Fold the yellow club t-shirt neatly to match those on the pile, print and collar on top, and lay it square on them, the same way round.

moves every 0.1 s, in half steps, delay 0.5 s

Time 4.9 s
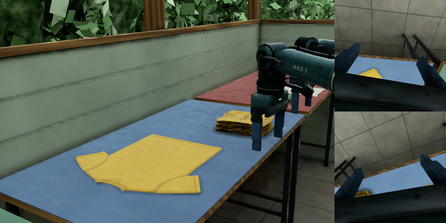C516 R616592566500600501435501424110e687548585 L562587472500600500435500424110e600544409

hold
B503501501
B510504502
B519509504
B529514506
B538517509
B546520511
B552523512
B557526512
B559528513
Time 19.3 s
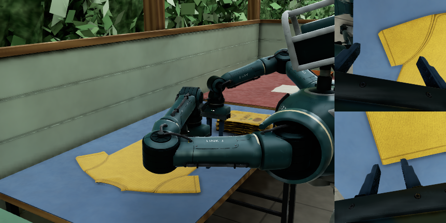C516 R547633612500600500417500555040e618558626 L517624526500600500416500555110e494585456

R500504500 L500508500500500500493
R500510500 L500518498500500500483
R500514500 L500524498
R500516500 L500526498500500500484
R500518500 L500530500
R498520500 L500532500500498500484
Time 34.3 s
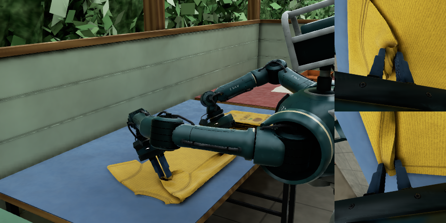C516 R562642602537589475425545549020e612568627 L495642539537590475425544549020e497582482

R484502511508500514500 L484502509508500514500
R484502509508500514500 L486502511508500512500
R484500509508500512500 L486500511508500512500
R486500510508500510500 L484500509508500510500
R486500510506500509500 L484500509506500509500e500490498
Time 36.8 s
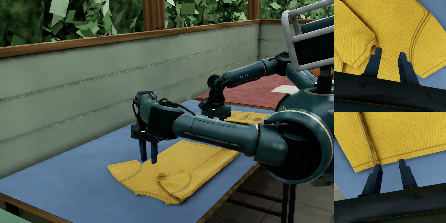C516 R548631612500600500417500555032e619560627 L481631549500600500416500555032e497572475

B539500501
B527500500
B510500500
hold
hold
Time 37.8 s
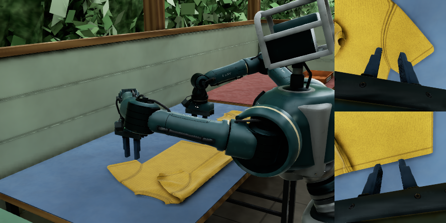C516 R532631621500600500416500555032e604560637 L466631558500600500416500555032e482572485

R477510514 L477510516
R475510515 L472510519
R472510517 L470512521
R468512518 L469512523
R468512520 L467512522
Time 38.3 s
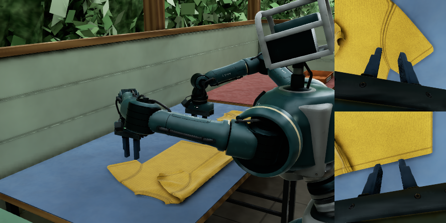C516 R531632622500600500417500555036e602561636 L464632559500600500416500555033e482572487

R470512521500500502504 L467512522500500500504
R472512517 L470510521
R472510517 L472510519
R477508514 L474508517
R482506511 L479508514
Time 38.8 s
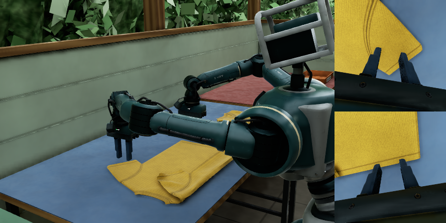C516 R523635627501600500416500555035e595563635 L456635565500600500416500555035e484576496

R491504506
L496502501
hold
R500500500
hold
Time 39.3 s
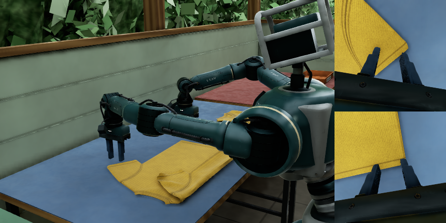C516 R516637632500600500416500555039e589566634 L449637570501600500416501555039e489581507

R500508502 L500506500
R498514502 L500514500
R498520502 L500522500
R500524500 L500524500
R500526500 L498524500
R500524500 L498522502
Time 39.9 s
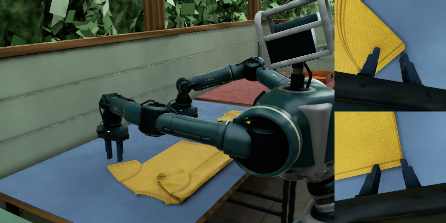C516 R516638632500600500416500555039e589567634 L448638570500600500416500555039e489581507

R500522502 L500520500
R500518502 L500518500
R500510500
Re496494497 L500508500500500500500
hold
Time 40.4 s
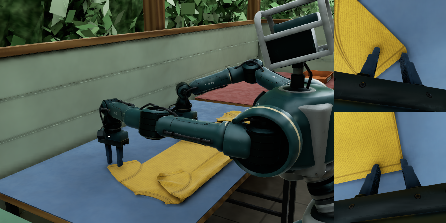C516 R516644632500600500416500555039e588570634 L448644570500600500416500555039e489584508

hold
R502504498500500500495 L502506498500500500495
R502504498500500500490 L503506496500500500490
R505504497 L505504497e497492493
R505504497500500500495 L505504497500500500493
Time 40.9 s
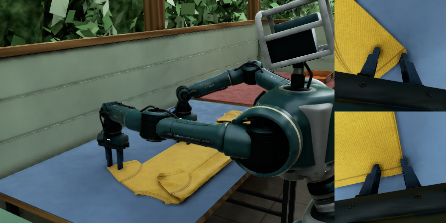C516 R516646632500600500416500555039e587570634 L448645570500600500416500555039e489585507

R507504497 L505504495
R504504499500500500495 L505504495500500498496
R507504497 L505504497
R507504497500500500495 L505504497498500500494
R507504497 L505504497
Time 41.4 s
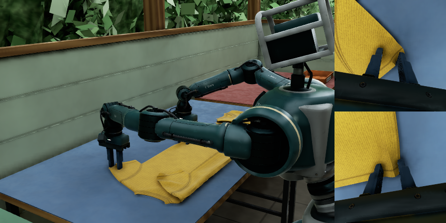C516 R516646632500600500416500555026e588569634 L449645570499600500416499555026e488584505

R505504497500500500493 L505504497500500500493
R507504495500500498493 L507504495500500500493
R509504496 L509504494
L505504495500500498495
hold
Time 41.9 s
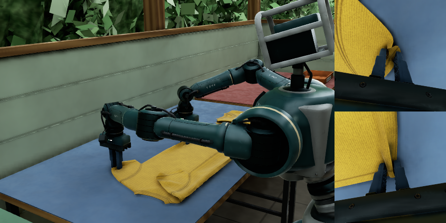C516 R518646631499600500416499555015e589569635 L450645569500600500417500555014e487583504

hold
hold
R502500500 L502496498
R502494500500500500500 L502488498
R502490500500500502495 L502480498500500502500
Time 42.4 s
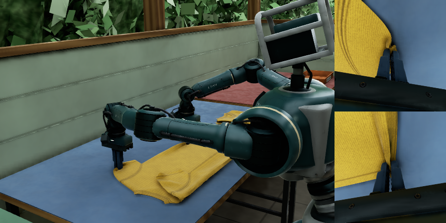C516 R519646630500600500416500555006e590569635 L451645568500600501417500555004e486583501

R502486498 L504476499
R502486498 L505472497
R502486498502500502500 L507472495502500502500
R502484498503500505500 L510470492
R505482497503500505500 L512466492504500503500
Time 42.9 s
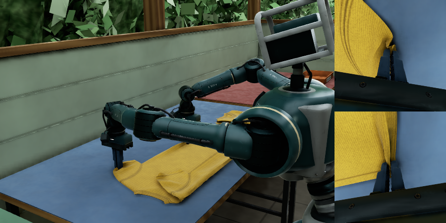C516 R519645630499600500416499555004e591568635 L452643568500600500417500555004e486581500

R507484495503500505500 L514464490504500503500
R507486495505500507500 L521464488503500505500e494470470
R509486494505500507500 L523462484503498505500e494468466
R512486492505500507500 L528464481503500505500e495472464
R511486494507500507500 L530468479503500505500e495478462
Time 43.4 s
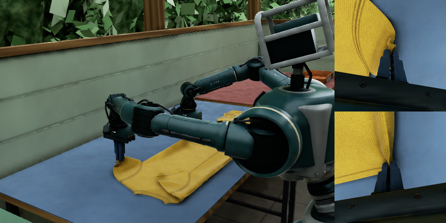C516 R520641629497600502416496555003e594566635 L454635566497600502417497555004e484577495

R513488494506500509500 L532468480503500505500e497476463
R514488492506500509500 L535470476503500505500
R516490491506502509500 L540472473503500505500
R516492491506502509500 L542474471503500507500
R516492489506500511500 L545480470503500507500
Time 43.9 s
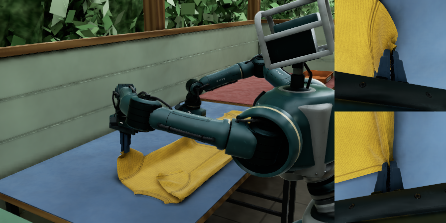C516 R523637628490599507417488554003e599563636 L461625562492600505417491555004e483569486

R516496491508500512500 L546490470505500505500
R516498491508500512500 L547496468505500505500e504486460
R516502489508500512500 L549502467503500507500
R516502489508500512500 L551504467503500507500
R514504490508500512500 L549506469505500505500
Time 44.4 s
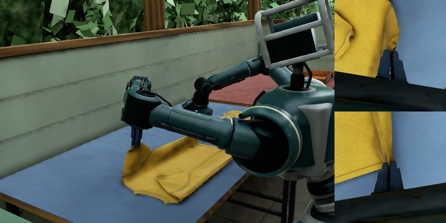C516 R527634625480597513419477554003e607561638 L472618554486599509418484554004e482564474

R514504490508500512500 L545508470505500505500
R514504492508500512500e521516506 L542512471503500505500
R511506494506500511500e517520505 L542518473503500505500
R509508494506500509500e513516505 L537524475503500505500
R509508494506500509500 L535530476503500505500
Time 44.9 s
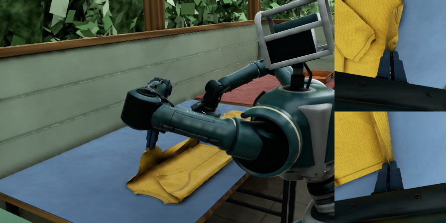C516 R531635622470593520422464551003e614562639 L485619546480597513419476553004e483562464

R507508495507500507500 L533532478503500505500
R507510495505500507500 L530532481501500504500
R507510495505500507500 L525530485502500502500
R507508495503500507500 L521528486502500502500e498504500
R505506497503500507500 L519526487
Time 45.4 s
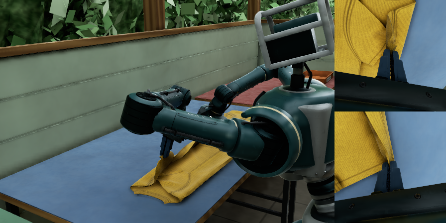C516 R534636620460588526426453548003e619566640 L496624538475595517420470552004e483563459

R504506499503500505500e506516503 L516524489
R504508499503500505500e506518503 L514524490500500500500
R502506498503500505500e506518503 L512522492
R502506498e504514503 L511522494
R502504498502500502500 L509518494502500502500
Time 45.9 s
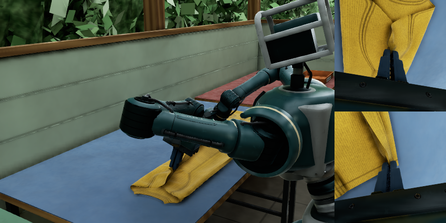C516 R536638619455584529430446547003e621569641 L503632534472594518421467552004e483565460

L505510497
L500502498500500500500
L500500500
hold
L500500500
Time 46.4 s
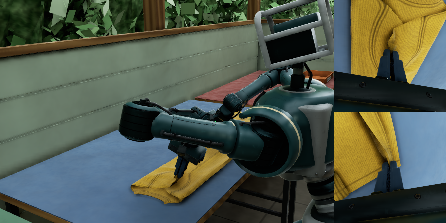C516 R537640618452582531431443545003e622572642 L506638532472594519422466552004e482568461

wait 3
R498502502 L495504503
R497504504 L491506506
R498504502 L491506506
R498504502500500500511 L493504505500500500510
R498504502499500496500 L496504501498500498500
R500502500495500493511 L500504500497500495510
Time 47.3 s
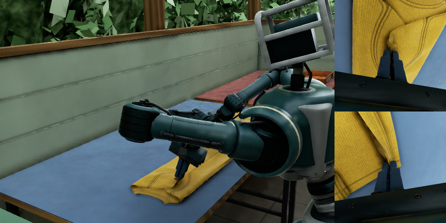C516 R537640618452582531431443545003e622573642 L506638532472594519422466552004e482568461

R500502498494500491500 L502502500497500495500
R502502498492500488500 L502502500497500495500
R502502498492500488500 L502502498495500493500
R505502497490500486500 L505502497494500491500
R507502495491500484500 L507502495496500491500
